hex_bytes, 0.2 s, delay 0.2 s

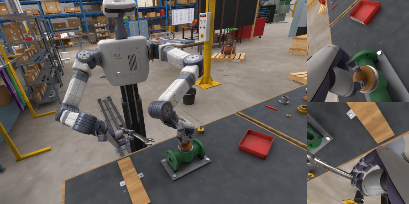R -141 464 604, 78 18 61, -15 98 -10, 0, tips 14 39 124, 24 53 125, 6 54 124, -10 43 56, -22 42 51. L 99 504 568, 0 100 0, -89 0 -46, 6, tips 14 -32 124, 15 -61 126, 7 -45 63, -10 -43 56, -22 -42 51. Base. Camera 1492, -4 45 89, 100 9 0

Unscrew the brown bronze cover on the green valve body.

800800800800800800FFF8008008008008008008008008008008008008008008008018027FE8017FFB36D5580C83F8027F47BA80280080D83480481382D80881A819800800800
